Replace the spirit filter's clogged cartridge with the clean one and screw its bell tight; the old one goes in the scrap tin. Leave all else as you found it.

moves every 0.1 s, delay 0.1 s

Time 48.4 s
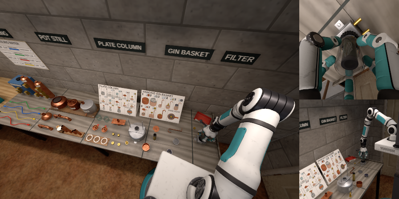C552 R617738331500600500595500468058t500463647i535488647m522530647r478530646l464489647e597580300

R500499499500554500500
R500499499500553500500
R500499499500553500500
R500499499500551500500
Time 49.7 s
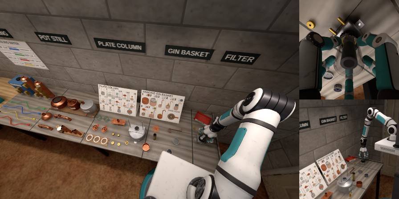C552 R618737331500600500460500408058t500463647i535488647m522530647r478530646l464489647e597580300

hold
R500499499500499500500t500504500i496501500m498497500r502497500l505501500
R500499499500497499500t500506500i495502500m497495500r503496500l506502500
R500499499500494499500i495502500l506502500
R500499499500489500500t500506500i495502500m497495500r503496500l506502499
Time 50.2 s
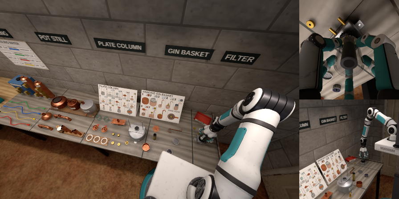C552 R618737331500600500463500407051t500467647i532489647m520527647r480527647l468490647e597580300

R500499499500479500500t500500499i499500499m496496499r503496500l506502499
R500500498500468500500i499500499m499499499r503496500l501500499
R500500498500458500500t500506498i493502498m496495498r503496498l507502498
R500499499500452501500t500511497i487504496m493490496r506492496l512505495
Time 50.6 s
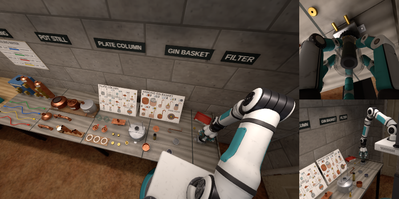C552 R618737331500600500492500400048t500467647i532490647m518526647r482525647l470490647e597580300

R500499499500449501500t500515495i482505493m490486493r509489493l517507492
R500499499500448500500t500513495
R499499499500448500500i483503493l516506493
R500499499500448500500m491486493
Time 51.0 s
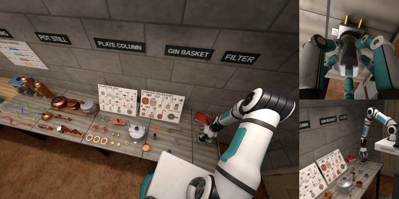C552 R618737331500600500569500428045t500469647i530492647m518525647r482525646l471491647e597580300

R500499499500448500500r509488494
R500499499500448500500
R500499499500448501500
R499499499500448501500
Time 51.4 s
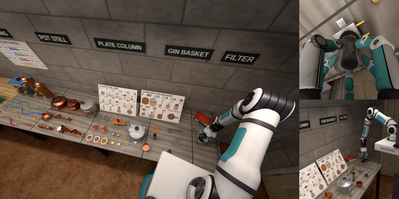C552 R618737331500600500599500487045t500469647i530492647m518525647r482525646l471491647e596580300

R499499499500448500500m492485493
R499499499500448500500
R499499499500448500500
R499499498500448500500
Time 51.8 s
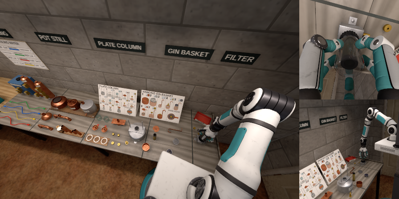C552 R618737331500600500574500568045t500469647i530492647m518525647r482525646l471491647e596580300

R499499498500448500500
R499499498500448500500
R499499498500448500500
R499499498500448500500i483502493
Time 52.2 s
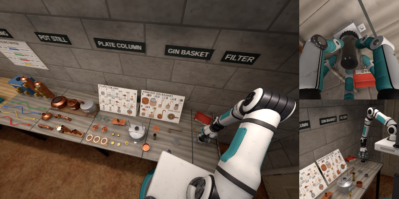C552 R618737331500600500505500600045t500469647i530492647m518525647r482525646l471491647e597580300

R499499498500448500500
R499499498500448500500
R499499498500448500500
R499499498500448500500
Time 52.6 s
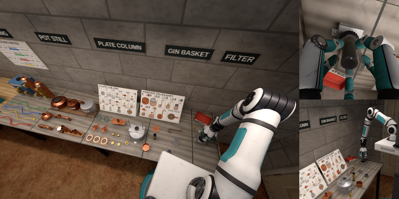C552 R618737331500600500434500575045t500469647i530491647m518525647r482525646l471491647e597580299

R499499498500448499500
R499499498500448499500
R499499498500448500500
R499499498500448500500
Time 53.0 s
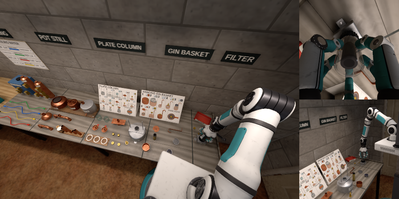C552 R618737331501600500401500517045t500469647i530491647m518525647r482525646l471491647e596580300

R500499498500452500500
R500499498500458500500
R500499498500467500500i483502493m493485493
R500499498500476500500
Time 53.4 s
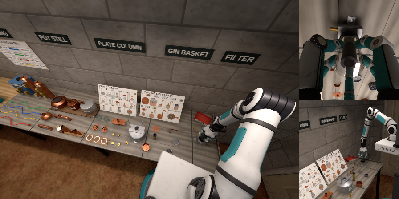C552 R618737331500600500414500449045t500469647i530491647m518525647r482524646l471491647e596580300

R500499498500486500500
hold
hold
Rt500511496i484502494r508489494l515506494
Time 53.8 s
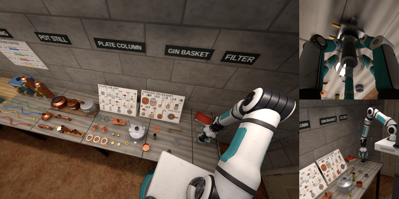C552 R618737331500600500429500430045t500469647i530491647m518524647r482524646l471491647e596579300

Rt500506498i492501497m497493497r504495497l507503497
R500499498500502500500t500500499i500501500m500500501r500500501l501500500
R500499498500504500500t500499500i501500500m500501500r500501500l499500500
R500499498500506500500m500501500r500501500
R500500499500513500500t500500499i501500500m501501500r500501500l499500500
R500500499500522500500t500499500m501501500r499501500
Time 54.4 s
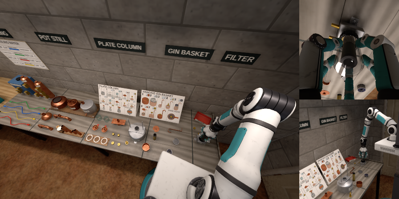C552 R618737331500600500426501433049t500466647i532490647m519526647r482526647l469490647e596579300

R500499499500534500500t500496500i505499500m503504500r497504500l495498500
R501499499500543500500t500496500i504499500l495497499
R501499499500548500500i503499500l496498499
R500499499500551500500t500500499l499499500
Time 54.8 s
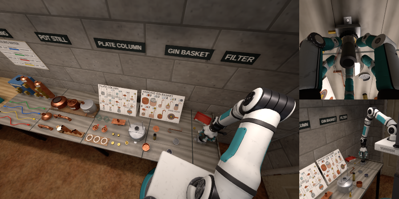C552 R617737331500600500406500466054t500464647i534490647m521528647r480528647l467490647e596579300

R500499499500552500500
R500499499500553500500r499500500
R500500499500553500500l501501500
R500500499500553500500
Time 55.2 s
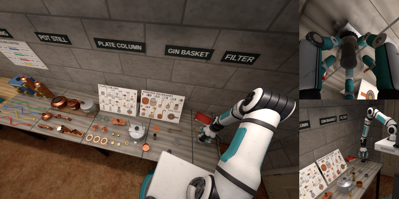C552 R618737331500600500408500540058t500463646i536489647m522530647r479530647l464488647e596580300

R500499499500553500500
R500499499500554500500
R500499499500554500500
R500499499500553500500
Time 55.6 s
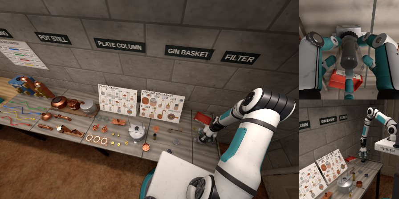C552 R618737331500600499475501597058t500463646i536489647m522530647r478530647l465489647e596580300

R500499499501553500500
R500499499501553500500
R500499499500553500500
R500499499500554500500
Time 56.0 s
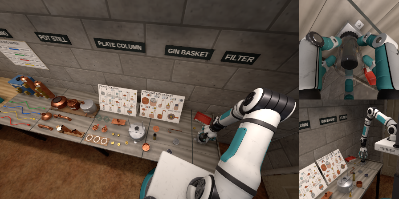C552 R618737331500600500552500586058t500463646i536489647m522530647r478530647l465489647e597580300

R500499499500554500500
R500499499500553500500
R500499499500553500500
R500500499500553500500
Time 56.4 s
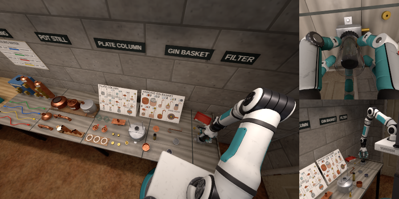C552 R618737331500600500597500523058t500463646i536489647m522530647r478530647l465489647e597580300

R500500499500554500500
R500499499500554500500
R500499499500553500500
R500499499500553500500
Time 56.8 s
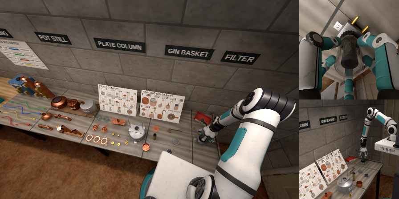C552 R618737331500600500584500445058t500463646i536489647m522530647r478530647l465489647e597580300

R500499499500553500500
R500499499500553499500
R500499499500551499500
R500499499500547500500
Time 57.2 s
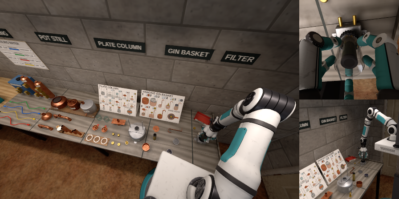C552 R618737331500600500520500402058t500463646i536489647m522530647r478530647l465489647e597580300

R500499499500537500500
R500500499500526500500
R500500499501514500500
R500499499
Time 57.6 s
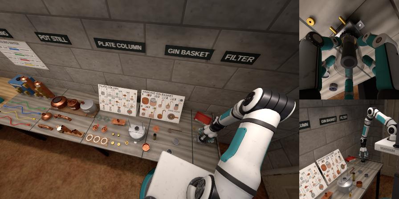C552 R618737331500600500468500405058t500463646i536489647m522530647r478530647l465489647e597580300

R500499499500501500500
R500499499
hold
Ri498500500m499499500r501499500l502500500
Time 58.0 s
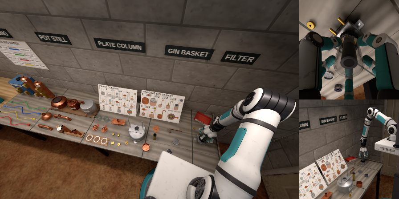C552 R618737331500600500460500408058t500463646i536489647m522530647r478530647l465489647e597580300

R500499499500499500500t500503501i494501500m496496500r503497500l505501500
R500499499500498500500t500504501m496495500r503496500l506502500
R500499499500495500500i494502500m496495500r503496500l506502500
R500499499500491500500t500506500i498501500m496495500r503496500l506502500
R500499499500482500500t500506499i499500499m499499499r503496500l501501499
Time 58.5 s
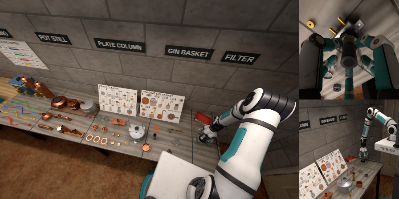C552 R618737331500600500463500407050t500466647i532490648m519526647r481526647l469490647e597580300

R500499499500471500500t500502499i495501498m498496498r501498499l504502498
R500500499500461500500t500506498i489503496m494491496r505493497l510504496
R500500499500453500500t500510496i483505494m491486494r508489494l516505494
R500499499501449500500t500512495i481505492m490484492r510487493l518506492
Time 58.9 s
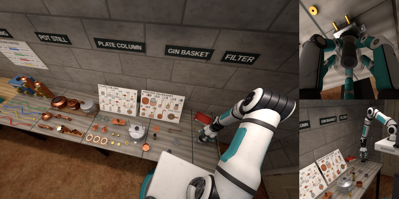C552 R618737331500600500503500400047t500468647i531491647m518526647r482525647l470490647e597580300

R500499499501448500500
R500499499500448500500
R499499499500448500500
R499499499500448500500i483506492
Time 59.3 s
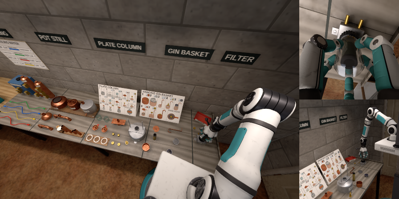C552 R618737331500600500572500430045t500469647i530491647m517525647r482524646l471490647e596580300

R500499499500448500500
R499499499500448500500
R499499499500448500500
R499499499500448500500
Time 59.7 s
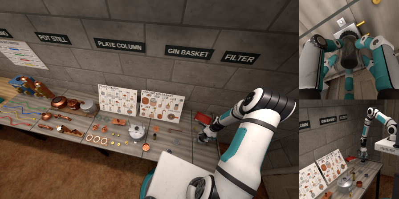C552 R618737331500600500600500500045t500469647i530491647m517525647r482525646l471491647e596580300

R499499499500448501500
R499499499500448501500
R499499498500448500500
R499499498500448500500
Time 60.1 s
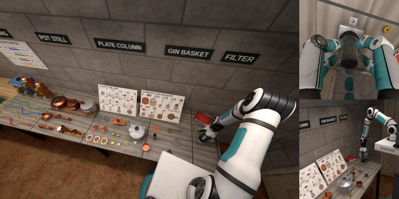C552 R618737331500600500571500570045t500469647i530491647m517526647r482525646l471491647e596580300

R499499499500448500500
R499499498500448500500
R499499498500448500500
R499499498499448500500
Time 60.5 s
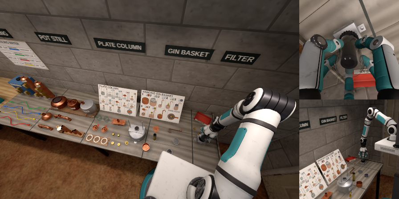C552 R618737331500600500511500599045t500469647i530491647m517526647r482525646l471490647e596579300

R499499498499448500500
R499499498500448500500i483505493m492483492r511488493l516506493
R500499498500448500500
R500499498500448500500
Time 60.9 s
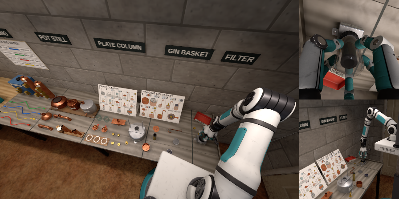C552 R618737331500600500431500572045t500469647i530491647m517525647r482525646l471490647e596579300

R499499498500448500500
R500499498500448500500
R500499498500448500500
R500499498500450500500
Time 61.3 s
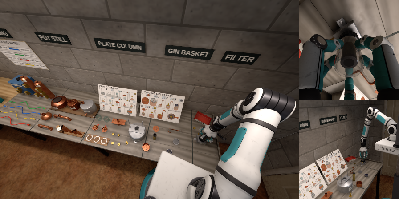C552 R618737331500600500400500503045t500469647i530491647m518525647r482525646l471491647e596579299

R500499498500456500500
R500499498500464500500
R500499499500473500500
R500499499500483500500i484507493r510487493
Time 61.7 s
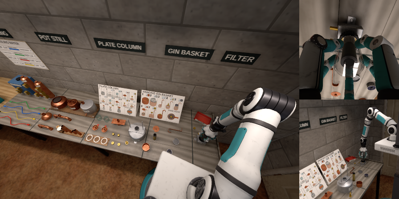C552 R618737331500600500416500446045t500469647i530491647m518525647r483525646l471491647e596579299

R500499498500493500500
hold
hold
Rt500507497i490504496m494490496r506492496l510503496
R500499499500501500500t500501500i498501500m499498500r501499500l502501500
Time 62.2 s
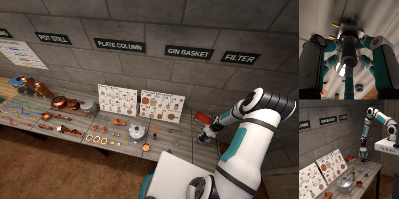C552 R618737331500600500429500429045t500469647i530491647m518525647r482524646l471491647e596579299

R500499499500503500500t500499500i501500500m500501500r500501500l499500500
R500499499500506500500m500501500r500501500
R500499499500512500500t500499499m500501499r499500499l499500499
R500499499500519500500i501500500m501501500r499501500
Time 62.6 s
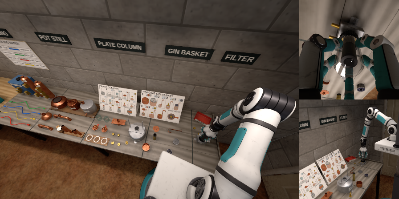C552 R618737331500600500426500433049t500467647i532490647m519526647r482526647l469490647e596579300

R500499499500530500500t500496500i504499500m502503500r497503500l497498500
R500499499500540500500t500495500i505499499m503504500r497504500l495497500
R501499499500547500500t500496500i503499499
R501500499500550500500t500499500l498499500
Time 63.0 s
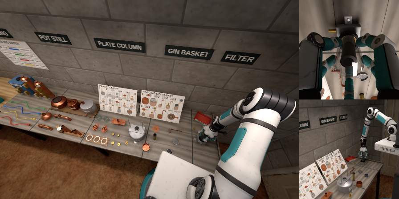C552 R617736331500600500405500470055t500463647i534489647m520529647r480528647l467489647e596579300

R500500499500551500500t500501500
R500499499500552499500l500501500
R500499499500552499500
R500499499500551500500m500499500
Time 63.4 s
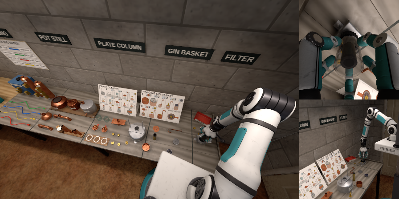C552 R618737331500600500406500535059t500463647i536489646m522530647r478530646l464488647e596579300

R500499499500551500500
R500499499500552500500
R500499499501552500500
R500499499501553500500
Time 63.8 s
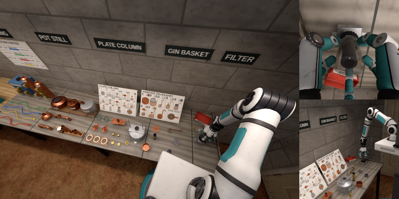C552 R618737331500600499466501594058t500463647i536489646m522530647r478530646l464489647e596579300

R500499499500550500500
R500499499500545500500
R500500499500536500500
R500500499500525500500
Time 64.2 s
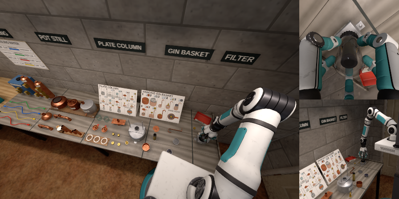C552 R618736331500600500538500592058t500463647i536489646m522530647r478530646l464489647e596579300

R500499499500514500500
hold
hold
Rm499499500l501500500
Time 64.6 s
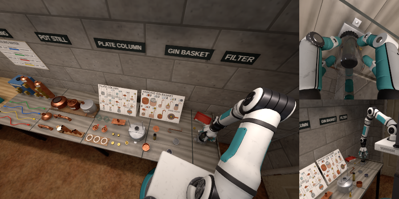C552 R618737331500600500560500580058t500463647i536489646m522530647r478530646l464489647e596579300

Rt500504500i497501500m497496500r502497500l504501500
R500499499500499500500t500505500i495501500m496495500r502496500l505501500
R500499499500496500500t500505500m496495500r502496500l505502500
R500499499500492500500t500505500i495501500m496495499r503496500l505502499
R500499499500484500500t500505500i495501500m500499499r503497500l505502500
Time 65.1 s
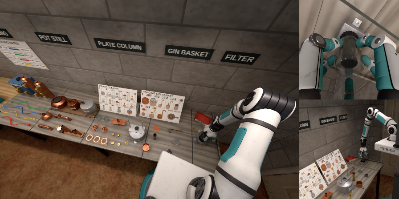C552 R618736331500600500558500582050t500467647i532490646m519526647r480527646l468490647e596579300

R500499499500475500500t500500499i495501500r500501500l501500500
R500499499500464500500t500504498i496501498m496493497r503496498l506502498
R500499499500454501500t500508497i490503496m492487495r507491496l511504495
R500498499500449501500t500512495i485505493m489484492r510486493l517506492
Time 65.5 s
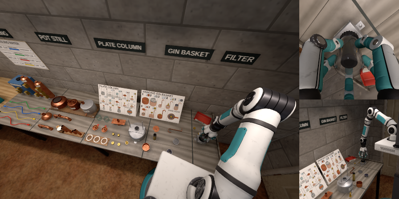C552 R618736331500600499525500597049t500468647i530490647m518526647r480526647l469490647e596579300

R500498499501448500500
R500498499501447500500r509488494
R500498499500447500500i486504494m490486493
R500498499500447500500
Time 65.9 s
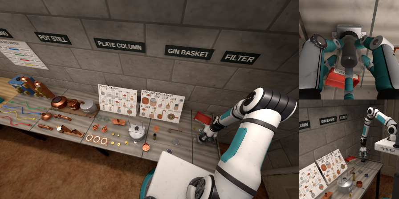C552 R618736331500600500450500587046t500469646i529491646m517525647r481525646l470490647e596579299

R500498499500448500500
R500497499500448500500
R500495499500447500500
R500495499500450500500
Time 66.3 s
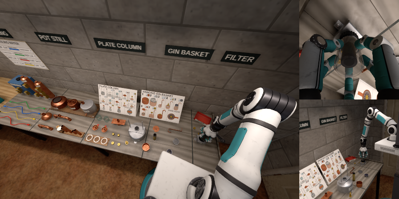C552 R618736331500600500406500535046t500469646i529491646m518525647r481525646l470490647e596579299

R500495499500455500500
R500495499501461500500
R500495499501467500500
R500496499500475500500
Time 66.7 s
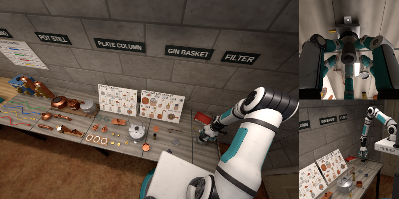C552 R618734331500600500409500459046t500469646i529491646m518525647r481525646l470491647e596577299

R500497499500481500500
R500498499500488500500
hold
hold
